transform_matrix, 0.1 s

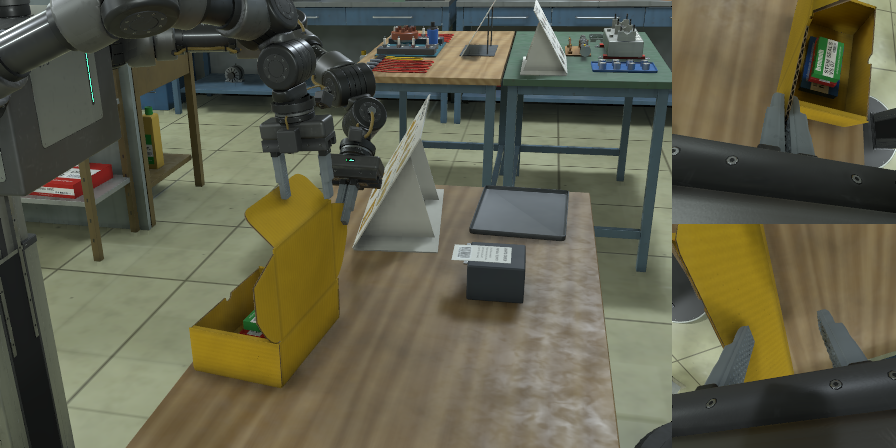R 583 -81 295, 10 -1 -99, 99 -13 10, 65. L 609 73 190, -9 -70 -71, -99 14 -1, 2. Base. Camera 896 -1258 726, -20 90 -37, 98 21 -3
right matrix: 0.133 0.986 0.103 0.583 0.991 -0.133 -0.009 -0.081 0.005 0.104 -0.995 0.295; gripper: 0.065
left matrix: -0.104 -0.991 -0.088 0.609 -0.698 0.136 -0.703 0.073 0.708 -0.011 -0.706 0.190; gripper: 0.002
base: 0.000 0.000 0.000

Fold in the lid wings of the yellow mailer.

right matrix: 0.131 0.986 0.100 0.573 0.991 -0.130 -0.013 -0.081 0.000 0.101 -0.995 0.266
left matrix: -0.090 -0.992 -0.091 0.610 -0.702 0.128 -0.700 0.074 0.706 0.001 -0.708 0.190; gripper: 0.000
